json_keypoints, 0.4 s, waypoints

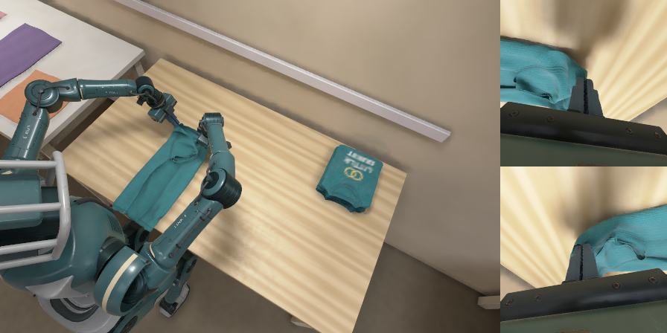R 583 -65 880, 13 30 -95, -99 -1 -14, 2. L 591 100 876, 13 -31 -94, 99 0 13, 3. Base. Camera 111 -490 1844, 42 20 -89, 49 -87 3
{"right": {"points": [567.3, -100.6, 993.4, 593.4, -64.5, 881.5, 572.0, -64.6, 878.5]}, "left": {"points": [575.8, 137.0, 989.4, 602.5, 99.6, 878.0, 579.6, 99.5, 874.9]}, "base": [0.0, 0.0, 0.000]}

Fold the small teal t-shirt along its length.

{"right": {"points": [515.0, -102.0, 1035.2, 555.3, -65.7, 927.6, 536.0, -65.8, 922.3]}, "left": {"points": [521.1, 137.6, 1030.8, 562.6, 99.7, 924.0, 538.7, 99.7, 917.6]}}
